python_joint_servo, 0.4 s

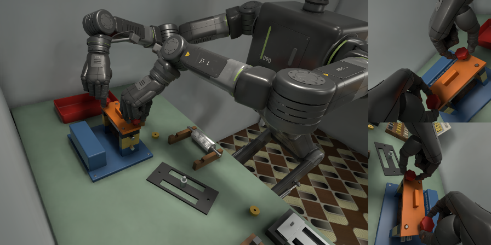R joints 68 26 -43 65 79 -82 -45, 604 -159 141, 0 0 -100, 34 94 0, 13, tips 16 27 124, 15 67 126, 7 44 68, -10 40 60, -21 40 54. L joints 92 11 -94 89 51 -78 82, 546 -41 141, 0 0 -100, -100 3 0, 13, tips 13 -27 124, 15 -66 125, 7 -44 68, -10 -40 60, -21 -39 55. Torso joints 256. Base. Camera 726 466 544, -45 -66 -60, -87 47 14
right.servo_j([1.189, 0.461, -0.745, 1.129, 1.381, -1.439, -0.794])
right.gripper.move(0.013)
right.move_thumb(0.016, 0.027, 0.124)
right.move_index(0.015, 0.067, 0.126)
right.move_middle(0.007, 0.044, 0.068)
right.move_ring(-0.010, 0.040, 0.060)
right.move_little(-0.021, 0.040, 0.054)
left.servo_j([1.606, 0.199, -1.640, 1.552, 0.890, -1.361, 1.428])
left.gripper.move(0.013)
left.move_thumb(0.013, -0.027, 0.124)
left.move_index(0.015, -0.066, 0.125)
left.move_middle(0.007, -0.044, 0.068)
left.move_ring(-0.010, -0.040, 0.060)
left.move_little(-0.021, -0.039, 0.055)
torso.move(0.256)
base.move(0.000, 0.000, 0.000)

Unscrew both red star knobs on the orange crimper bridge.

right.servo_j([1.397, 0.251, -0.807, 0.569, 1.498, -1.736, -1.562])
right.gripper.move(0.000)
right.move_thumb(0.016, 0.049, 0.117)
right.move_index(0.018, 0.044, 0.118)
right.move_middle(0.007, 0.044, 0.064)
right.move_ring(-0.010, 0.041, 0.057)
right.move_little(-0.021, 0.041, 0.052)
left.servo_j([1.586, 0.000, -1.611, 1.332, 0.906, -1.729, 1.885])
left.gripper.move(0.000)
left.move_thumb(0.018, -0.049, 0.117)
left.move_index(0.018, -0.047, 0.119)
left.move_middle(0.007, -0.044, 0.064)
left.move_ring(-0.010, -0.041, 0.057)
left.move_little(-0.021, -0.040, 0.053)
